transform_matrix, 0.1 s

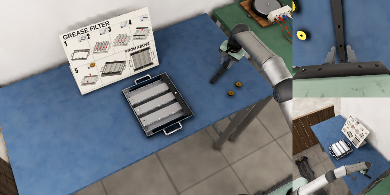R 744 -112 41, 0 0 -100, 92 40 0, 30. Base. Camera 187 654 1113, 44 -25 -86, -44 -90 3
matrix: -0.400 0.916 0.001 0.744 0.916 0.400 -0.001 -0.112 -0.001 0.001 -1.000 0.041; gripper: 0.030
base: 0.000 0.000 0.000

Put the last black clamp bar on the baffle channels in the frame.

matrix: -0.399 0.917 0.000 0.744 0.917 0.399 0.000 -0.112 0.000 0.000 -1.000 0.037
